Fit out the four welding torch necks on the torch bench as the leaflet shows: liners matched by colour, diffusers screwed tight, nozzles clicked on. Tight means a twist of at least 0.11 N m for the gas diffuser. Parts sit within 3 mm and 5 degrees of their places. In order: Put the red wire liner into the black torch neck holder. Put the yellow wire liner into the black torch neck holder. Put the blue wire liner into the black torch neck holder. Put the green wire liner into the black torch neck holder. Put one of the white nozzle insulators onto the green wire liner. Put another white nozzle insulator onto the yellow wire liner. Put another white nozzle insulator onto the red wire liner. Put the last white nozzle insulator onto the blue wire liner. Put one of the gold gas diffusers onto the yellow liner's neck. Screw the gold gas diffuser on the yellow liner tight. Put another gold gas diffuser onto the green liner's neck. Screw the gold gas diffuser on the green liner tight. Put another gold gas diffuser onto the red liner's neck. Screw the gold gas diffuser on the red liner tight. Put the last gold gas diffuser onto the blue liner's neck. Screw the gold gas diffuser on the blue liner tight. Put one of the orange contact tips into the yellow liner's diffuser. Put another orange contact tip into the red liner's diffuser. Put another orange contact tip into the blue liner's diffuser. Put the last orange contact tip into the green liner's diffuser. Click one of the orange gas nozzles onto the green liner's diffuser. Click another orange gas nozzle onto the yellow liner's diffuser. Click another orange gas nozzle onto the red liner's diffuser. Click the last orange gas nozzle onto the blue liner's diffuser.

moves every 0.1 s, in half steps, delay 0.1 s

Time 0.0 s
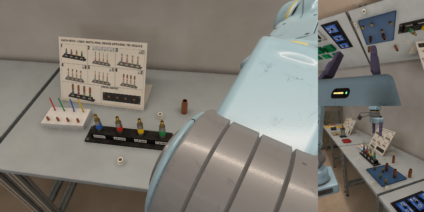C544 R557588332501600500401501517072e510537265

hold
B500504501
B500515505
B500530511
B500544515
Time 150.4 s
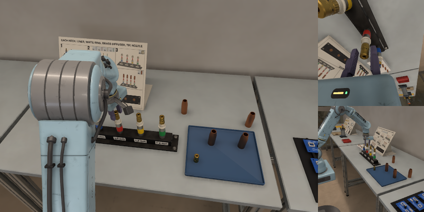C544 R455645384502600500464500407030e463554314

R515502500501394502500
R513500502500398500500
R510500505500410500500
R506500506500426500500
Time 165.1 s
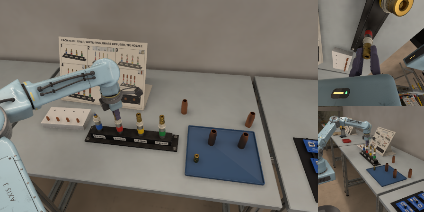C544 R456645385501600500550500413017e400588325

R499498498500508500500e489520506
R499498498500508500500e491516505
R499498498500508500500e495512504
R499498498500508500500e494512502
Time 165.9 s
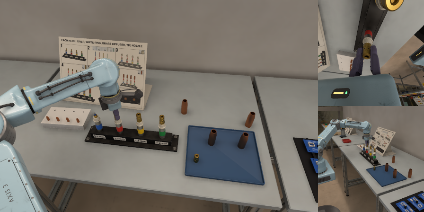C544 R456645385502600500540499409017e398594327

R500498500500510500500e495514504
R500500500500498500500e502496499
hold
hold
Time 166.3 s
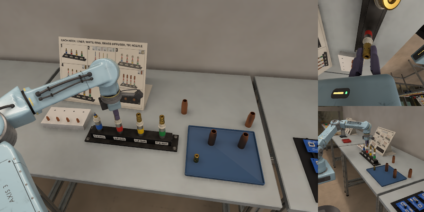C544 R456645385502600500539499408017e397596328

hold
hold
R500500500500500500515
R500500500500500500510
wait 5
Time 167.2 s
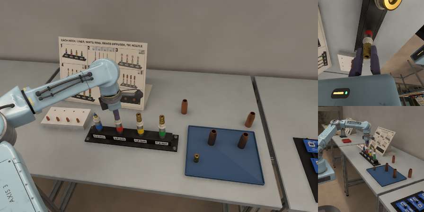C544 R456645385502600500539499408021e397595328

hold
R500494500
R501476497e500500500
R506460494500492500503e504492499
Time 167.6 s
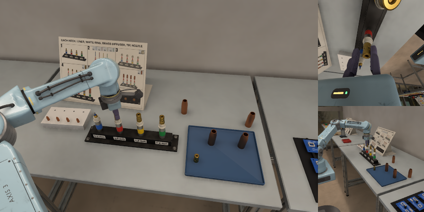C544 R456644385502600500539499408027e397595328

R522454491500470500500
R542460487500450500500
R565472479498436501500
R580486475498430501500
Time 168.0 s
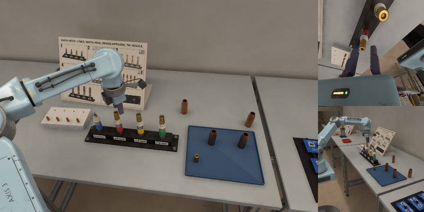C544 R463635382502600501562499422030e401588326

R590498471501430502500
R593506468501430502500
R599510468500428500500
R599514468499430498500
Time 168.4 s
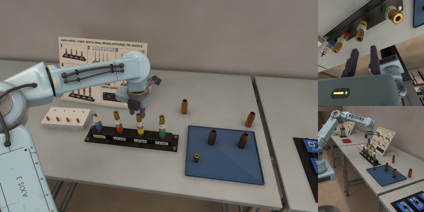C544 R485636375500600501596500471030e422572326

R601522468498430501500
R601526468498430501500
R603532467500428500500
R597538469500428500500
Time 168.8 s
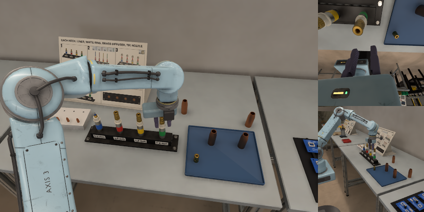C544 R508642368500600501597500524030e442566326

R593546470500428500500
R590554471500430500500
R574564474499434498500
R555568482499442498500
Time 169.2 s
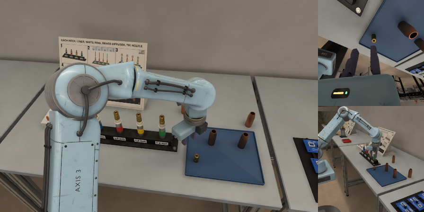C544 R525651363500600500576500565030e458566328

R534558489500456500500
R519540494500474500500
R505518496499488498500
hold
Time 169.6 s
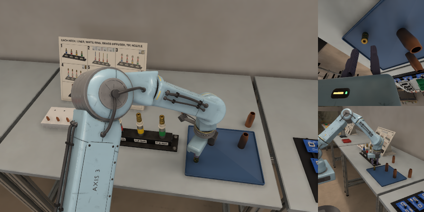C544 R532663360500600500554500584030e469569330

hold
R500500500
R498506501
R494516502
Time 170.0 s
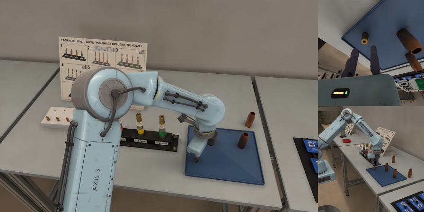C544 R532663360501600500554500584030e469569330

R490530501
R492540501
R495542497
R498532494
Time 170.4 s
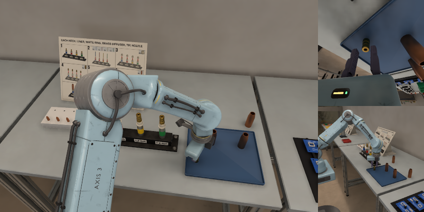C544 R530670361501600500554500584030e469572332

R496520495
R497508499
hold
R500500500500500500470
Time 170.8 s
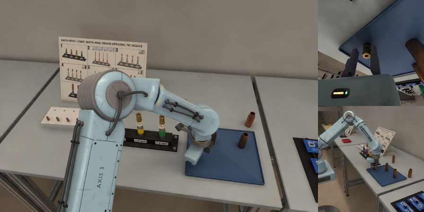C544 R530673360501600500554500584030e470574333

hold
hold
hold
hold
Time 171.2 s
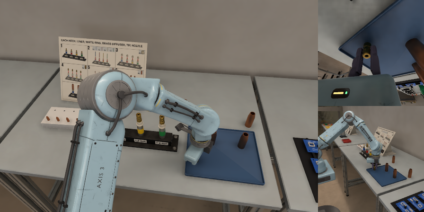C544 R530673360501600500554500584017e470574333

hold
R498480501500494500500
R496458501500486500500
R489430504501468502500e484462469
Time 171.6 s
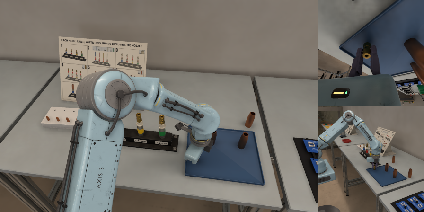C544 R529671360501600500551500586017e470573333

R482414508499452503500e482452457
R472404511500438500500
R466406511500428500500
R453414517500418500500
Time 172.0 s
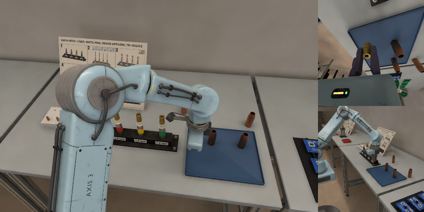C544 R525652362500600500514500599017e467562323

R445428518500414500500
R438440522500410500500
R435452521500412500500
R433464521500412500500
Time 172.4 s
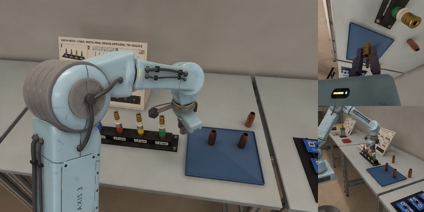C544 R512637365500600500450500587017e464552311

R429468522500410500500
R429476522501412502500
R428480523501412502500
R428484523500410500500
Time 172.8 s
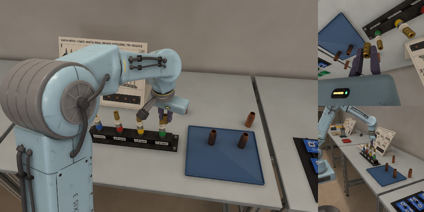C544 R497630370500600500407500536017e461548305

R428490523500412500500
R428494523501412502500
R428496523501410502500
R429500522500412500500e485504505
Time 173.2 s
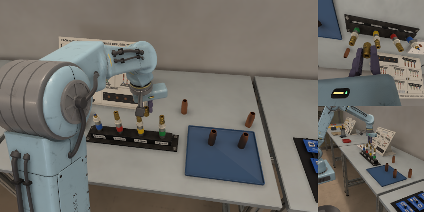C544 R481628375500600500405500469017e460547303

R428504523502410499500
R427506521503410501500
R429506522501412502500
R429510522500410500500
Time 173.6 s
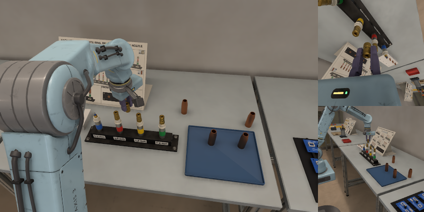C544 R465629380500600500446500416017e457548305

R431512522500410500500
R437514518501412502500
R437516520501412502500
R439518519501410502500
